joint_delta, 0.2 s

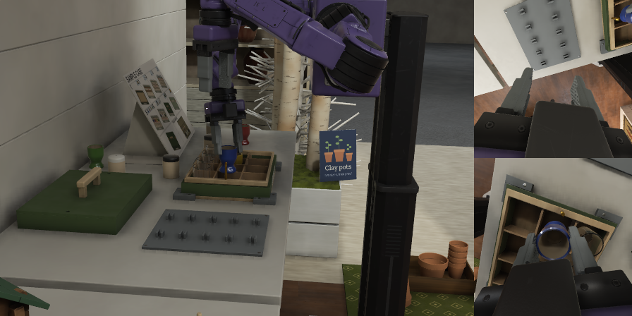R joints 99 -11 65 86 -53 -60 -14, 334 191 116, -13 22 -97, 88 48 -1, 45. L joints 142 102 63 126 -19 -153 63, 339 419 320, 0 0 -100, -50 -87 0, 57. Torso joints 832. Base. Camera 174 1701 533, 9 -96 -28, -100 -10 2

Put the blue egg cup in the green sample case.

R486494488490489511494496 L500499500500500500500500 B500500500
